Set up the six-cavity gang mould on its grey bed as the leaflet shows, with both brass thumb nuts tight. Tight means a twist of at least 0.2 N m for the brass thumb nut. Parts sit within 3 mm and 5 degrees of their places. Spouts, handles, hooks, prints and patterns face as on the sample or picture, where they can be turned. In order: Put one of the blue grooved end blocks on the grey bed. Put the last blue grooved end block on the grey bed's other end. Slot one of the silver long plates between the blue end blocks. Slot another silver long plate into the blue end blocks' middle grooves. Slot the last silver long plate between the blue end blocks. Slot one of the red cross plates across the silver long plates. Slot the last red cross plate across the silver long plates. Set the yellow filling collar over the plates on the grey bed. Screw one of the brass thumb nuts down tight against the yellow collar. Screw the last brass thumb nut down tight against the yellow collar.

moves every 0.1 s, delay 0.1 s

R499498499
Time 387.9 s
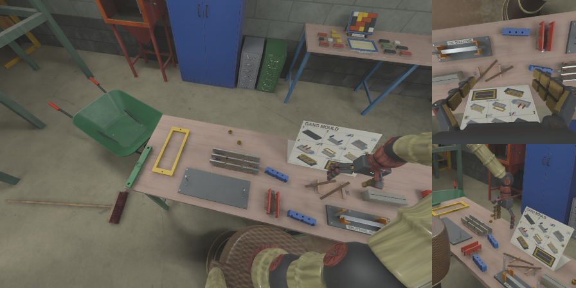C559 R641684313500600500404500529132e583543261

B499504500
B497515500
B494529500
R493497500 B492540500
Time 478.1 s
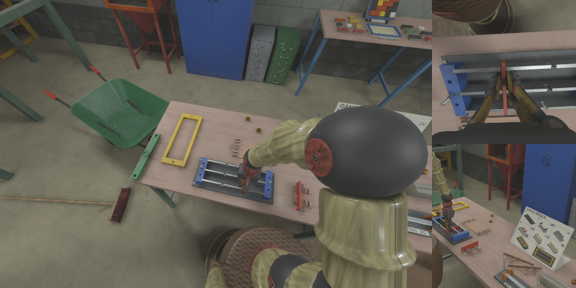C559 R532709316499600499403499524020e541546270

hold
R501495499
R501490499
R501479499
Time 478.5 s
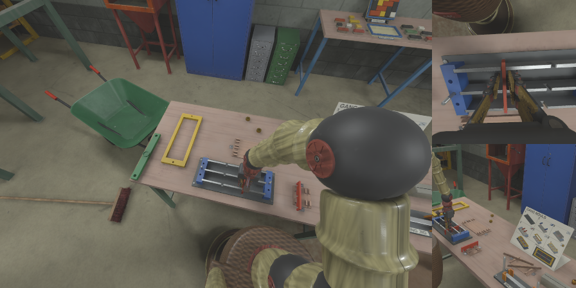C559 R532707316499600499403499524020e541545269

R501466498
R505459498500500500508
R512461496
R523470493
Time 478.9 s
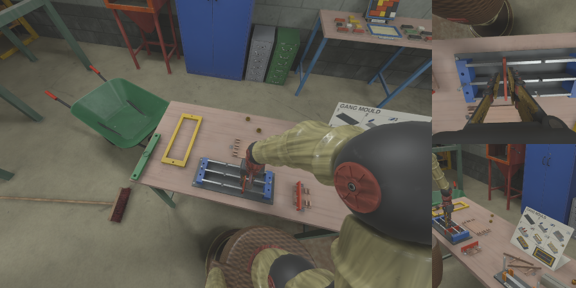C559 R534693316499600500403499524020e544538256

R534480490
R544490486500500499500
R549496484
R552498483
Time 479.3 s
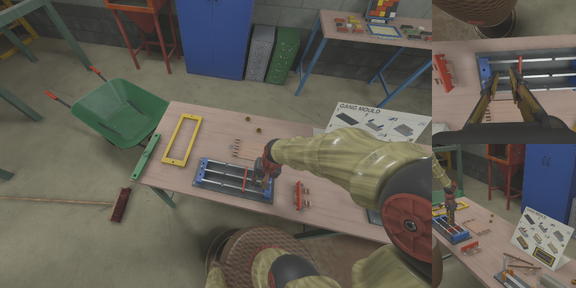C559 R550688311499600500403499523028e548536248

R553499483500501499500
R553500483
R553500482
R553499483
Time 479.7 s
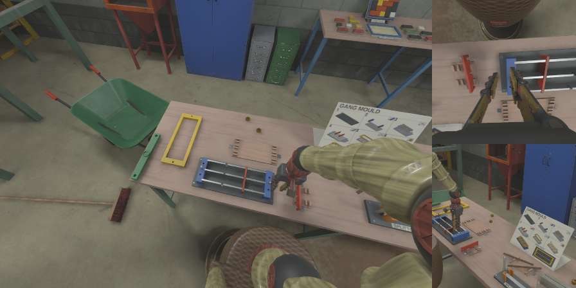C559 R571688305498600500403498524028e553535245

R553499483500500498500
R549501484
R542504485
R532510489
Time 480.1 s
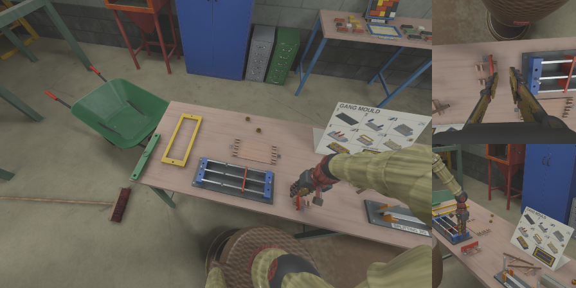C559 R591688299498600501403498524028e558536245

R522517493
R512519496
R504515498
R501508498
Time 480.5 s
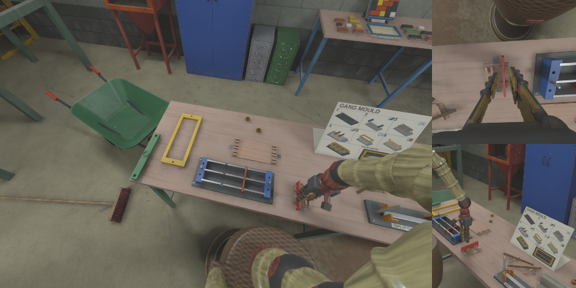C559 R597695297499600500403499524028e563539251

hold
hold
hold
hold
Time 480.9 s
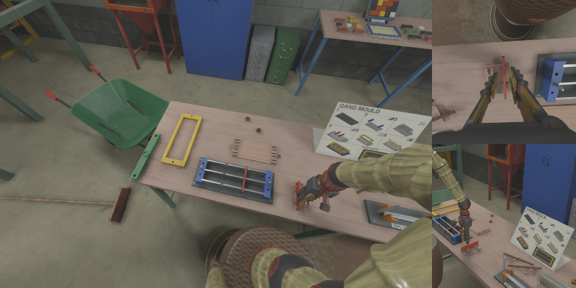C559 R597696297500600500403500524028e564539251

hold
hold
R499499500
hold
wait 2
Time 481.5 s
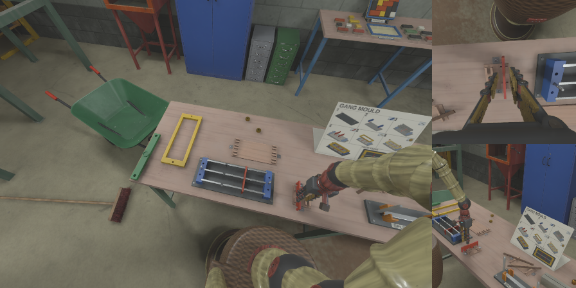C559 R597696298500600500403500524028e564539251

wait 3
R500503499
R500508499
R500515499
R500519499
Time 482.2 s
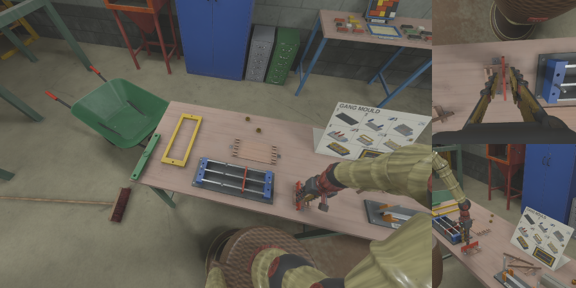C559 R597700298500600500403500524028e566541254

R500521498
R500518499500500500479
R500513499
R500508499
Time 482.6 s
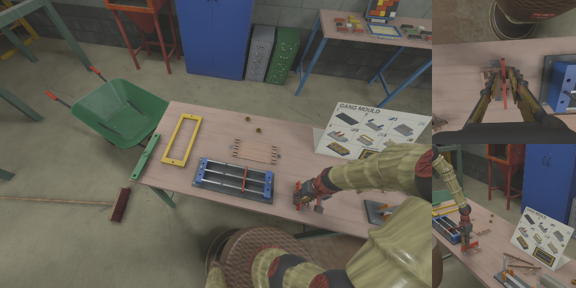C559 R597708297499600500403499524028e570545260

hold
hold
hold
R499499499500500500484
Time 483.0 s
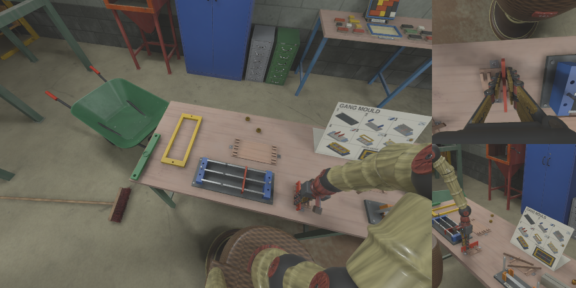C559 R597709297500600500403500524008e571545261

hold
R500499499
hold
hold
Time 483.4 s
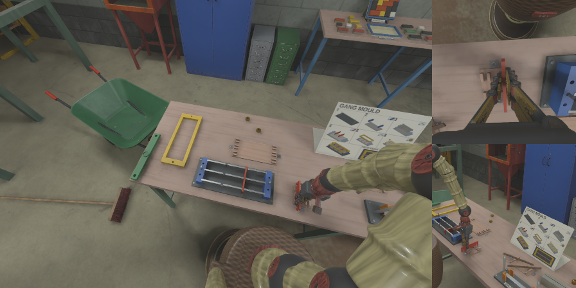C559 R597709297500600500403500524007e571545261

hold
hold
hold
R500492499
R500483499
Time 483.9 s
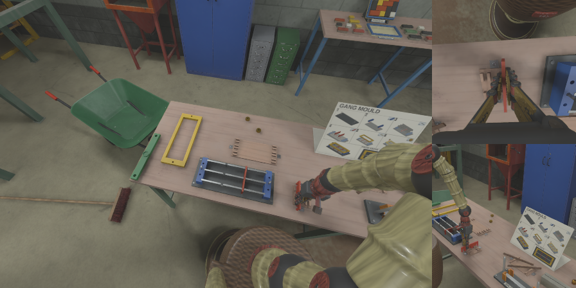C559 R596708297500600500403500524007e570545260

R500468499
R499456500
R493452502
R485457504
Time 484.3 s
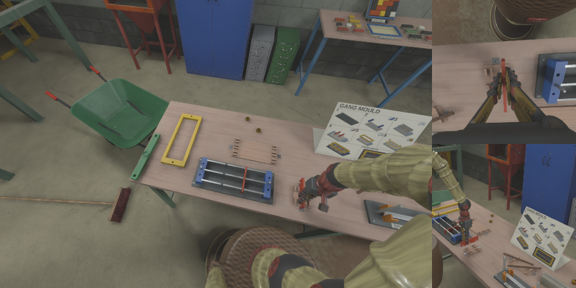C559 R596693298500600500403500524007e562538249

R473468508
R461479511
R451490513
R446496515
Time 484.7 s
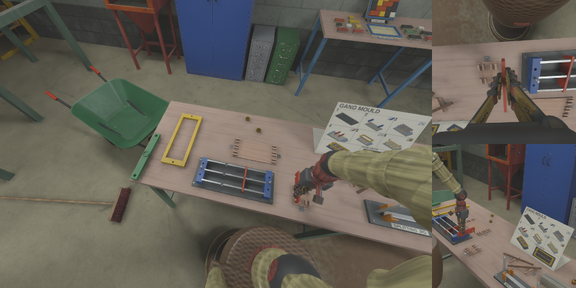C559 R581684302501600500403501525007e553534242

R444499515
R444498515
R444498515
R444498515
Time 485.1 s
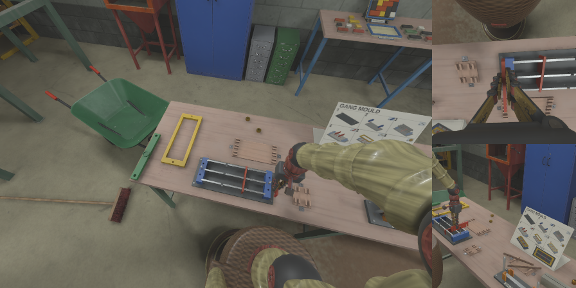C559 R559684308501600499403502524007e549534242

R444499515
R445499514
R445499514
R444498515501499502500
